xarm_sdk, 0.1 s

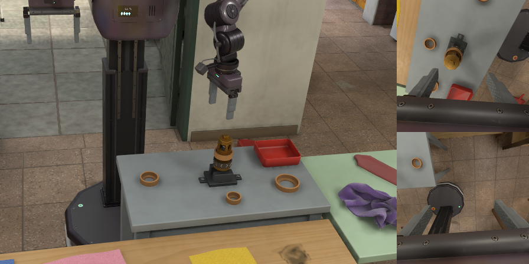R 448 -284 439, 0 0 -100, 0 -100 0, 110. L 533 177 246, 0 0 -100, -96 -26 0, 85. Base. Camera 1930 -336 1094, -80 26 -53, 26 96 8
right.set_servo_cartesian([448.0, -283.6, 439.3, -179.9, 0.1, 0.0])
right.set_gripper_position(850)
left.set_servo_cartesian([532.6, 176.8, 245.6, -179.9, 0.1, -74.7])
left.set_gripper_position(657)
base.move(0.0, 0.0, 0.0)

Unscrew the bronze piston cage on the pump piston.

right.set_servo_cartesian([448.2, -283.7, 439.0, -179.9, 0.1, 0.0])
left.set_servo_cartesian([541.7, 183.8, 232.8, -180.0, 0.1, -94.2])
base.move(0.0, 0.1, 0.0)
